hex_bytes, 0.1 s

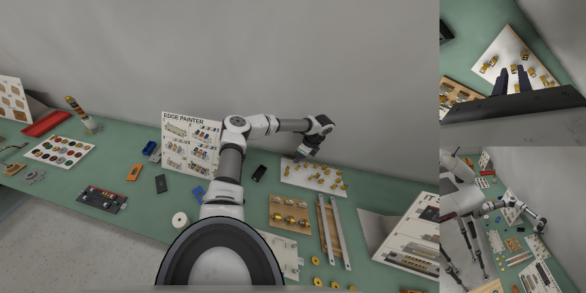R 399 598 438, 1 100 0, 74 0 67, 21. Base. Head 0 49. Camera 677, 0 75 66, 100 0 0

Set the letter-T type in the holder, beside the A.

7A07F6868800800800CF1800800800800800
